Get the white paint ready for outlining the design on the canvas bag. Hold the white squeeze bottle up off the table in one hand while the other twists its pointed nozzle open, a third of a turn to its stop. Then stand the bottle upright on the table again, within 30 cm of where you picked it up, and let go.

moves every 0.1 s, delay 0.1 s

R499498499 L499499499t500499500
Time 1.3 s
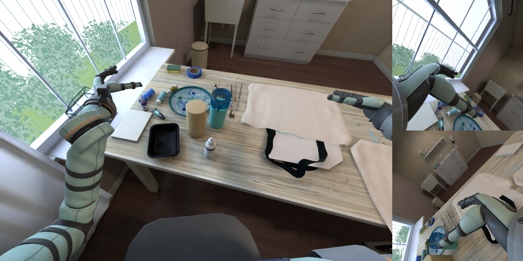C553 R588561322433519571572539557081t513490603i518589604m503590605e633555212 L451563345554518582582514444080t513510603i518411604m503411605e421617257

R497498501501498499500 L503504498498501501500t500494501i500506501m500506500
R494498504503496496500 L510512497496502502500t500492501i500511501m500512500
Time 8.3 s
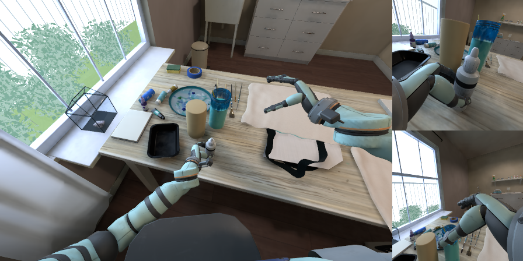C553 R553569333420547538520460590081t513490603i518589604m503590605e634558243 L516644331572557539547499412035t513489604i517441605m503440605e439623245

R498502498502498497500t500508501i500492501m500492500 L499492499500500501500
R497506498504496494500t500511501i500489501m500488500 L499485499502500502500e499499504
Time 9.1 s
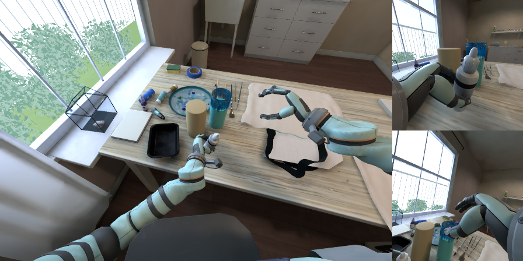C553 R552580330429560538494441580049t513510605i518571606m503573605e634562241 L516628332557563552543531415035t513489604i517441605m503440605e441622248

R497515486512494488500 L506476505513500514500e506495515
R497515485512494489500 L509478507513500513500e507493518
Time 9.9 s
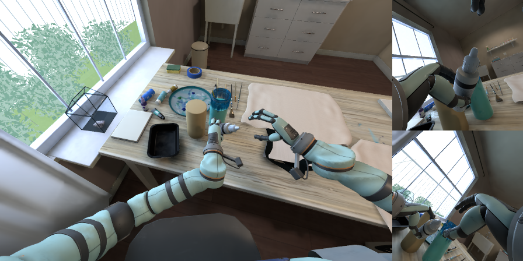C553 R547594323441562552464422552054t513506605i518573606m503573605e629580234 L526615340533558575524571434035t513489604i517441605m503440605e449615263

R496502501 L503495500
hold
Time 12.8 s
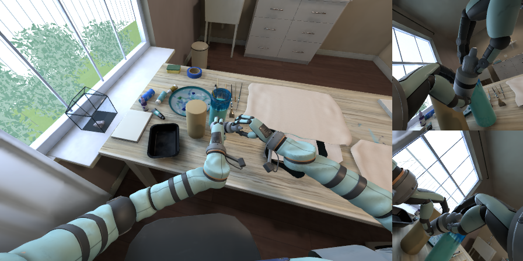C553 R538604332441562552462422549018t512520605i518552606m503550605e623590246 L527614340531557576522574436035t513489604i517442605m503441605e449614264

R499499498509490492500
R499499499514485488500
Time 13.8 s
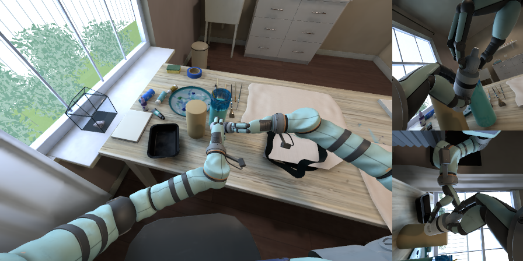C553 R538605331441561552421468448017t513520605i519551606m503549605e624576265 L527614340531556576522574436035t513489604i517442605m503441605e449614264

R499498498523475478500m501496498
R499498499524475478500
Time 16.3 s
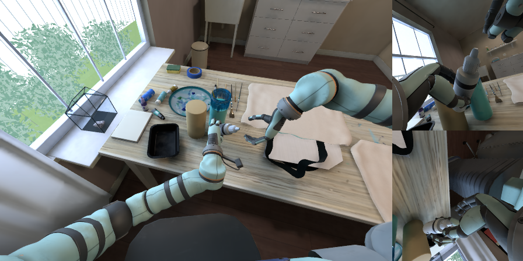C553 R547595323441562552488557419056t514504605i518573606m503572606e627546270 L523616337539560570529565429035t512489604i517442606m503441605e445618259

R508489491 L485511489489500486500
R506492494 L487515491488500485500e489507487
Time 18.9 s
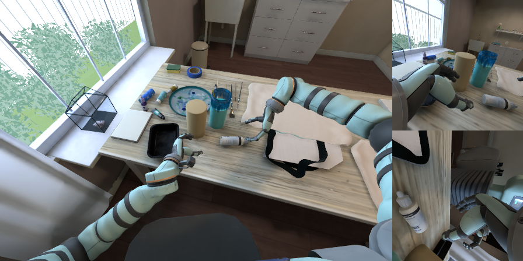C553 R555625342434575511497512401061t512502605i518576606m503576605e603566297 L500617321572556542547506412060t513497605i517424605m503424605e423622241

R501516511494498490500 L492490495
R501508509496499492500 L494493495
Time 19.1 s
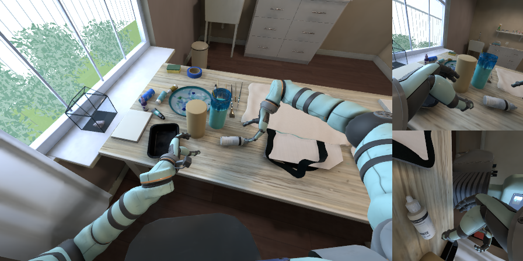C553 R556630344440580505500506400061t512502605i518576606m503576605e596567301 L498614320572556542547505412060t513497605i517424605m503424605e422622240

R501503506499500494500 L496495497
R500500502500500497500
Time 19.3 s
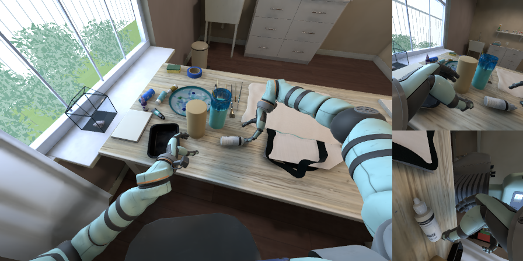C553 R556632346444583502500503400061t512502605i518576606m503576605e592567303 L497613319572556542547506412060t513497605i517424605m503424605e422622240

hold
L500499499
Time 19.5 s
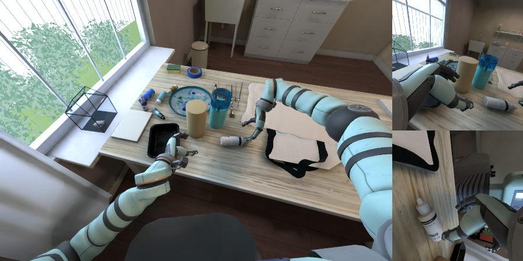C553 R556632347445583502501503400061t512502605i518576606m503576605e592567304 L497613320572556542547506412060t513497605i517424605m503424605e422622240

hold
hold
R496506498t500499500i500501500
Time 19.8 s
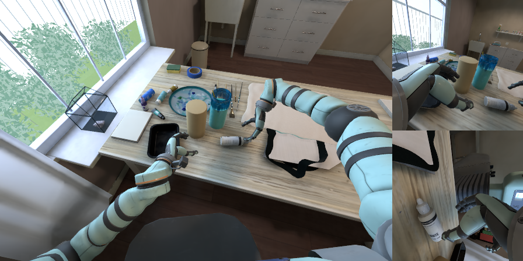C553 R556632347445583502501503400061t512502605i518576606m503576605e591567303 L497613320572556542547506412060t513497605i517424605m503424605e422622240

R492514498t500504500i500498500m500498500
R488522499t500501500i500499500m500499500
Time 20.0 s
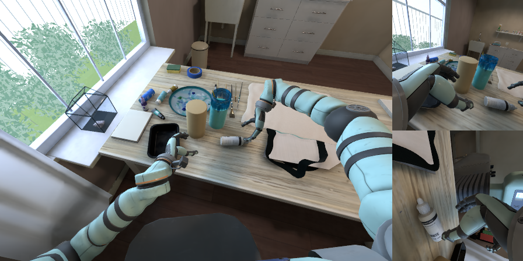C553 R556634347445583502500503400062t512502605i518577606m503576605e589569304 L497613320572556542547506412060t513497605i517424605m503424605e422622240

R485527499t500503500i500499500m500498500
R484526499501500499500t500499500m500501500
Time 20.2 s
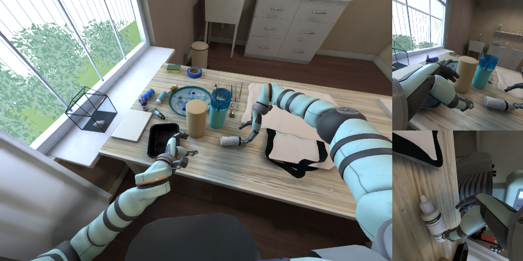C553 R554638347445583502501503400059t512504605i518575606m503575605e587571304 L497613320572556542547506412060t513497605i517424605m503424605e422622240

R485521499
R489515499m500501500
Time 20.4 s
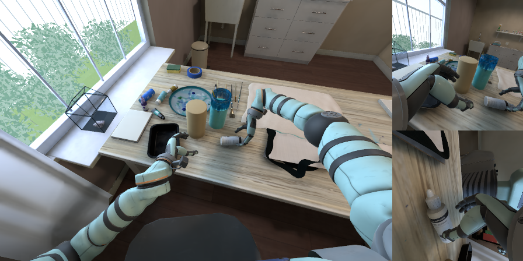C553 R549646347445584502501503400059t512504605i518575606m503575605e579576305 L497613320572556542547506412060t513497605i517424605m503424605e422622240

R492511499
R494507499
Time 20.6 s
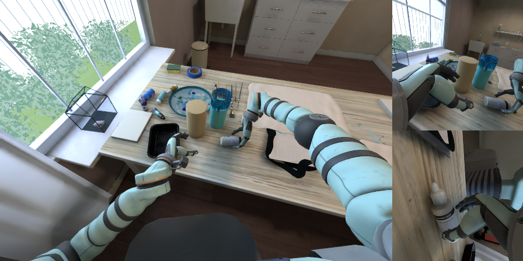C553 R547649347445584502501503400060t512503605i518575606m503576605e575578305 L497613319572556542547506412060t513497605i517424605m503424605e422622240

R496503498
hold
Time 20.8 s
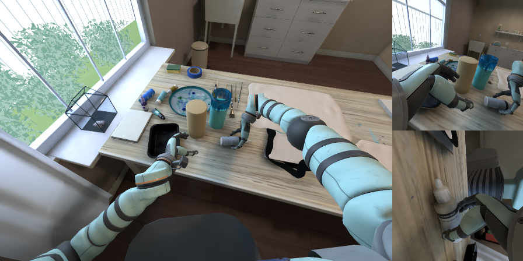C553 R546651347445584502501503400060t512503605i518575606m503576605e573579306 L497613319572556542547506412060t513497605i517424605m503424605e422622240

hold
hold
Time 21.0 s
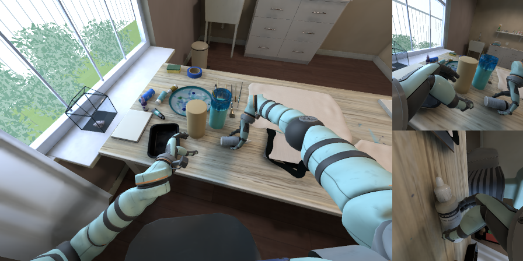C553 R546651347445584503501504400060t512503605i518575606m503576605e573579306 L497613320572556542547506412060t513497605i517424605m503424605e422622240

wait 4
Rt500503500i500496500m500495500
hold
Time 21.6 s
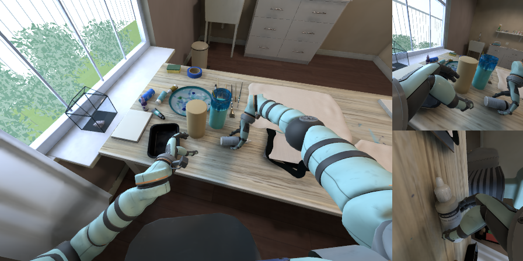C553 R546651347445584503501504400058t512504605i518574606m503575605e573579306 L497613320572556542547506412060t513497605i517424605m503424605e422622240

Rt500503500m500495500
Rt500503500i500496500m500495500
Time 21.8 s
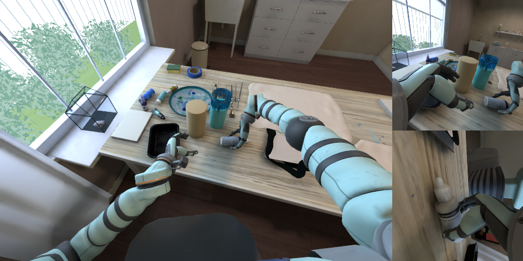C553 R546651347445584503501504400053t513506605i518572606m503571605e573579306 L497613320572556542547506412060t513497605i517424605m503424605e422622240

Rt500503500i500496500m500495500
Rt500503500i500496500m500495500
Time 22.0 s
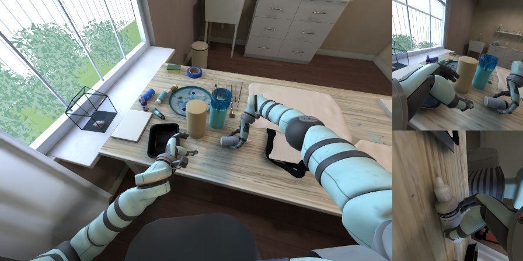C553 R546651347445584503501504400049t513507605i518569606m503568605e573579306 L497613320572556542547506412060t513497605i517424605m503424605e422622240

Rt500503500i500496500m500495500
Rt500503500i500495500m500495500
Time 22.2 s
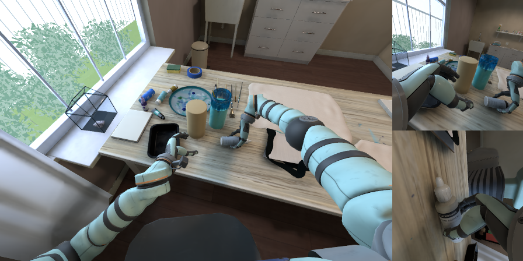C553 R546651347445584503501504400046t513508605i518568606m503566605e573579306 L497613320572556542547506412060t513497605i517424605m503424605e422622240

Rt500504500i500495500m500495500
Rt500504500i500494500m500495500
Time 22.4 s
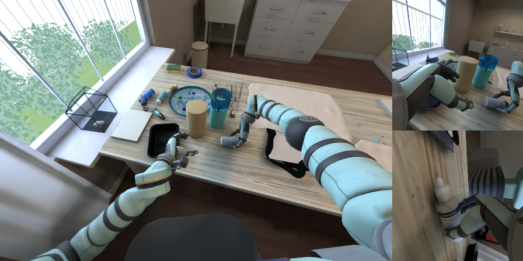C553 R546651347445584503501504400040t513510605i517564606m503562605e573579306 L497613320572556542547506412060t513497605i517424605m503424605e422622240

Rt500500499i500494500m500497500
Rt500501500i500498500m500499500
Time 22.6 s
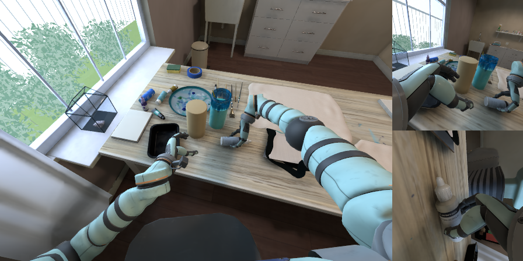C553 R546651347445584503501504400038t513510605i518561606m503561606e573579306 L497613320572556542547506412060t513497605i517424605m503424605e422622240

Rt501508499i500496499m500498499
Rt501515498i500494498m500497498
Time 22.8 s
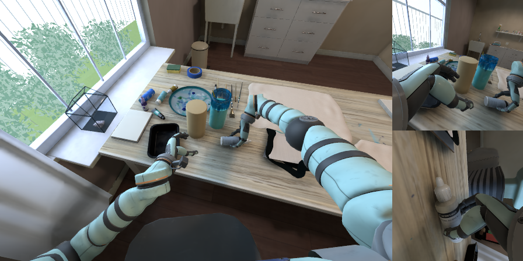C553 R546651347445584503501504400038t513510605i518561606m503560605e573579306 L497613320572556542547506412060t513497605i517424605m503424605e422622240

Rt501518498i500491498m500496499
Rt501516498m500495499
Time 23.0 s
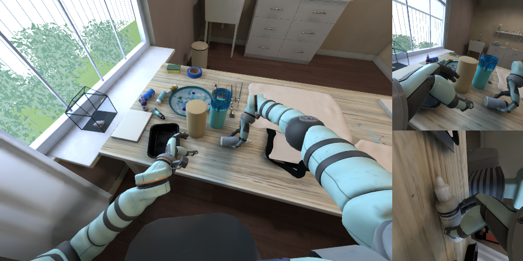C553 R546651347445584503501504400036t513512604i518561605m503561605e573579306 L497613320572556542547506412060t513497605i517424605m503424605e422622240

Rt501516498i500489498m500494499
Rm500493498
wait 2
R500490498
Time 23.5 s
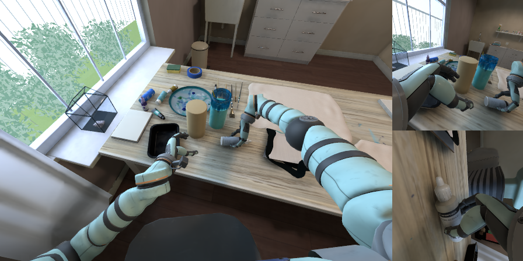C553 R546651347445584503501504400036t513512605i518560606m503560605e573579306 L497613320572556542547506412060t513497605i517424605m503424605e422622240

R500483498499501500500
R499482497496505498500
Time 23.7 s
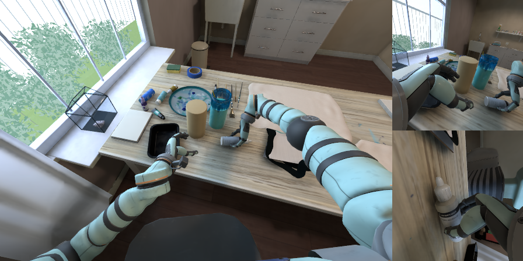C553 R546649347446584503500503400035t513512605i518560606m503560605e577577305 L497613319572556542547506412060t513497605i517424605m503424605e422622240

R499483497493509496500
R499483498490512495500
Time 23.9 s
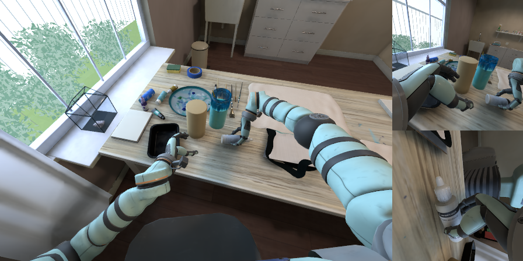C553 R546646347447585502495500400035t513512605i518560606m503560605e579575305 L497613319572556542547506412060t513497605i517424605m503424605e422622240

R498483498489513495500
R498484498489513495500
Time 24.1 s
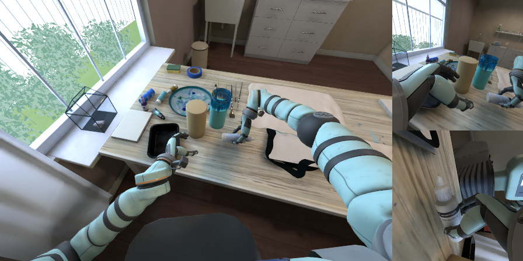C553 R546642347451587500486492401035t513512605i518560606m503560605e579575306 L497613320572556542547506412060t513497605i517424605m503424605e422622240

R498484497489513494500
R498484497489513494500
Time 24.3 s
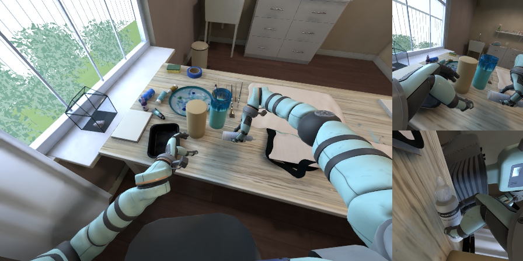C553 R546639347454589497475484404035t513512605i518560606m503560605e580574306 L497613319572556542547506412060t513497605i517424605m503424605e422622240

R498484496489513494500
R498484496489513494500
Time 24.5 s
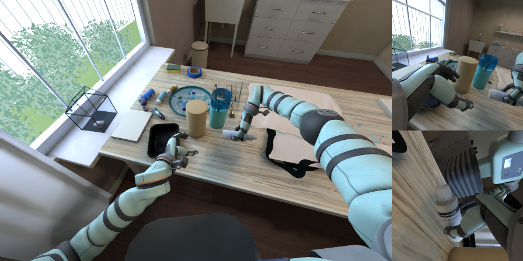C553 R546636346458591494465478409035t513512605i518560606m503560605e581573306 L497613319572556542547506412060t513497605i517424605m503424605e422622240

R499484496488513494500
R498484496488512495500
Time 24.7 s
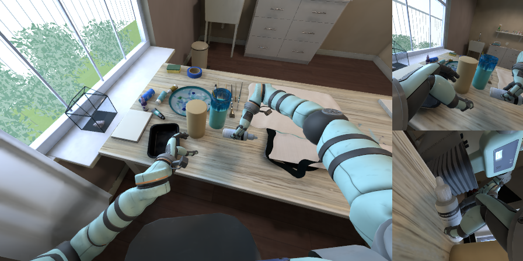C553 R546633346462592490455472415035t513512605i518560606m503560605e583572306 L497613319572556542547506412060t513497605i517424605m503424605e422622240

R497485496489512494500
R497486495489512494500
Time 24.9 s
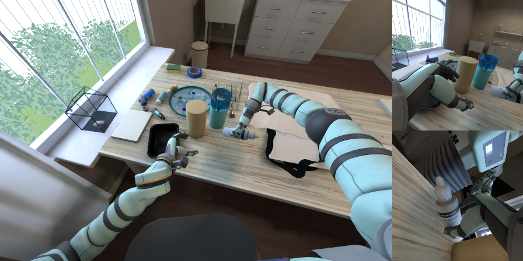C553 R545630345465592485446467423035t513512605i518560606m503560605e584571305 L497613319572556542547506412060t513497605i517424605m503424605e422622240

R497485495488512495500
R496486495488512494500
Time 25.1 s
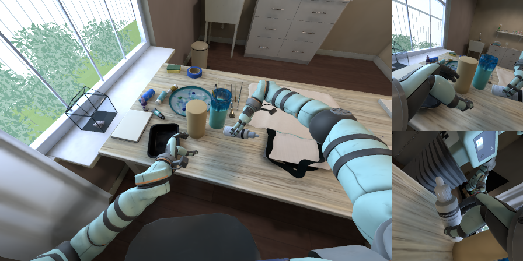C553 R545628344467592480438463431035t513512605i518560606m503560605e586571304 L497613319572556542547506412060t513497605i517424605m503424605e422622240

R496486494488513494500
R496487493488513495500
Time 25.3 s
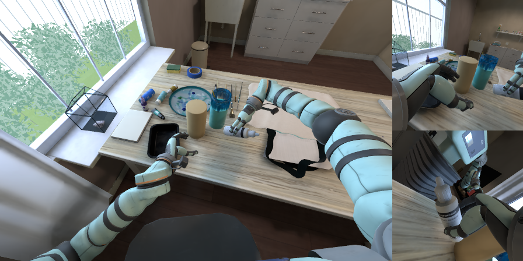C553 R544625343470592475430460441035t513512605i518560606m503559605e589571303 L497613319572556542547506412060t513497605i517424605m503424605e422622240

R495488492488512495500
R494489492488512495500t500517497i499490497m501495499
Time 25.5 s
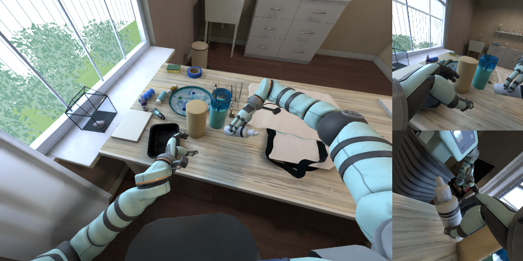C553 R543622342470590469423458452035t513512605i518560606m503559605e591572302 L497613319572556542547506412060t513497605i517424605m503424605e422622240

R494490491488512495500
R493492490488512495500
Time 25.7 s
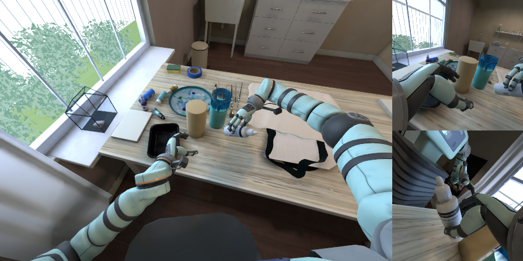C553 R542620340471588464417458463035t513512605i518560605m503560605e594572300 L497613320572556542547506412060t513497605i517424605m503424605e422622240

R493494490487512495500
R492496491487512495500e507511491
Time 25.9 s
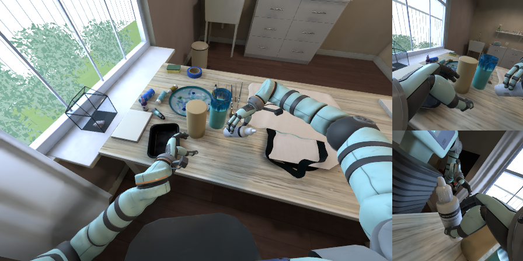C553 R540619338471586458413458475036t512512605i518560605m504560605e596573298 L497613320572556542547506412060t513497605i517424605m503424605e422622240

R491499491488512495500e506512491
R491504492488513495500
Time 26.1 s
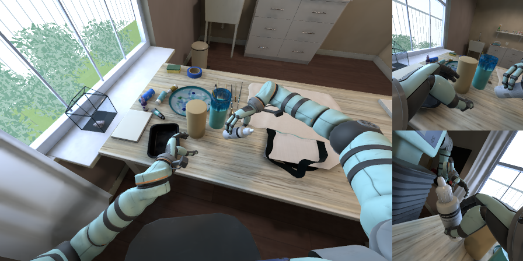C553 R539619336470583452409460487036t512512605i518560605m504560605e598576296 L497613319572556542547506412060t513497605i517424605m503424605e422622240

R493507494488513495500
R495509495488512495500
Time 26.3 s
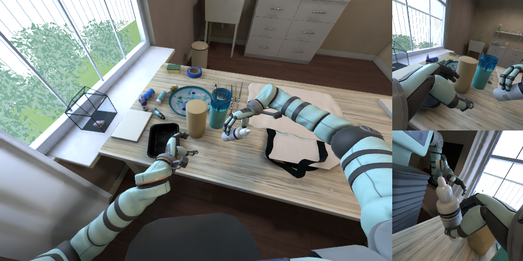C553 R537620335469580449408462497036t512512605i518560605m504560605e599577295 L497613320572556542547506412060t513497605i517424605m503424605e422622240

R496510497488512495500
R496511498488513496500
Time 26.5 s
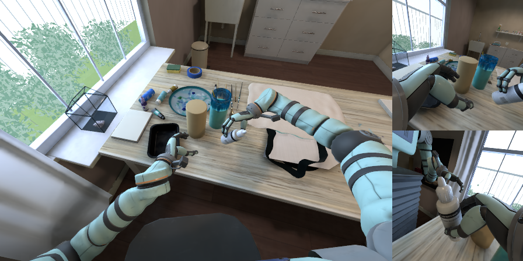C553 R536622334467576445406466509036t512512605i518560605m504560605e599579294 L497613320572556542547506412060t513497605i517424605m503424605e422622240

R497511498488513496500
R498511498488513495500t503517497
